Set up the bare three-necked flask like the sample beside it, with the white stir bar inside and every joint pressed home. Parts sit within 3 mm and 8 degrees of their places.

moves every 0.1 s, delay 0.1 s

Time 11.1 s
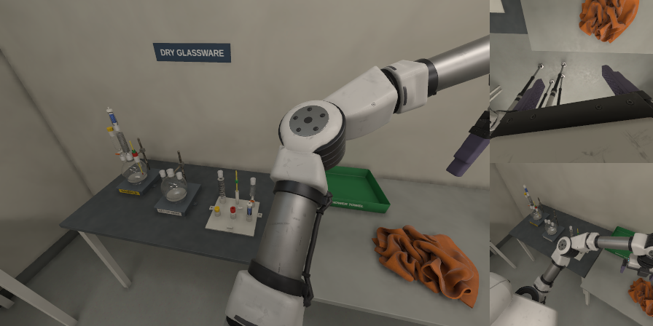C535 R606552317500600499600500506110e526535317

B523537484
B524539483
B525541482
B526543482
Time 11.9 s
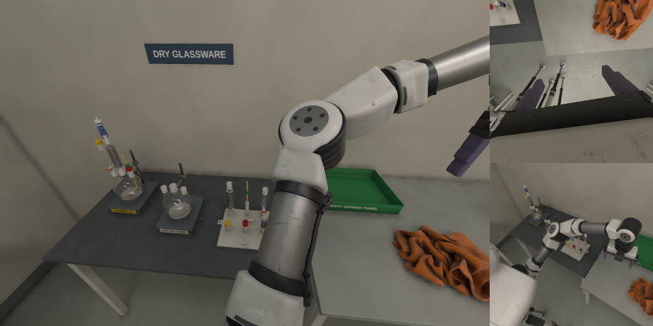C535 R606552317500600499600500506110e526535316

B527545480
B527544481
B526542482
B525540482
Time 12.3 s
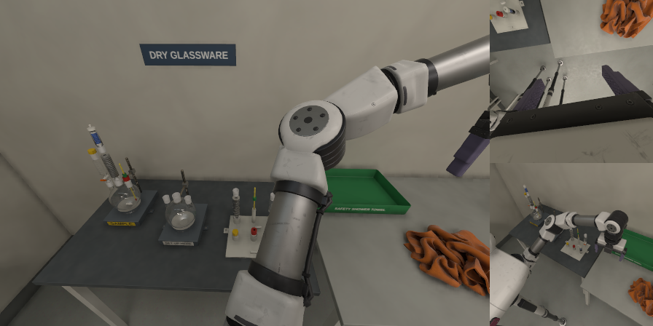C535 R606552317501600499600500506110e526535317

B524539483
B523537484
B521535485
B520532486
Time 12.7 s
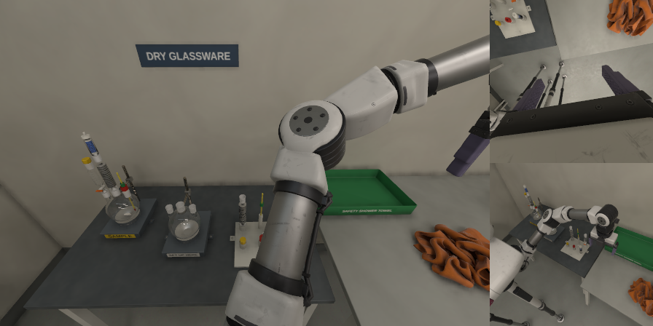C535 R606552317501600499600499506110e526535317

B518530487
B516526489
B514523490
B512519492
